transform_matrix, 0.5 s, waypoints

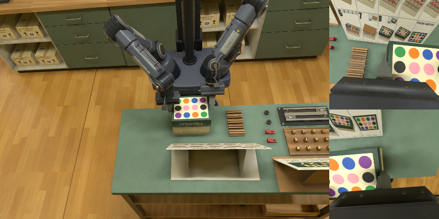R 388 -111 152, 0 2 -100, 2 -100 -2, 0. L 384 100 155, 50 -1 -87, 1 -100 2, 0. Base. Camera 1120 -7 1255, -55 -10 -83, -3 99 -10
right matrix: 1.000 0.015 -0.001 0.388 0.015 -1.000 0.020 -0.111 -0.001 -0.020 -1.000 0.152; gripper: 0.000
left matrix: 0.866 0.014 0.500 0.384 0.022 -1.000 -0.009 0.100 0.500 0.019 -0.866 0.155; gripper: 0.000
base: 0.000 0.000 0.000

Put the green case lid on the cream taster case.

right matrix: 1.000 0.018 0.002 0.387 0.017 -0.999 0.029 -0.108 0.003 -0.029 -1.000 0.147
left matrix: 0.870 -0.005 0.493 0.384 0.010 -1.000 -0.028 0.098 0.493 0.029 -0.870 0.150
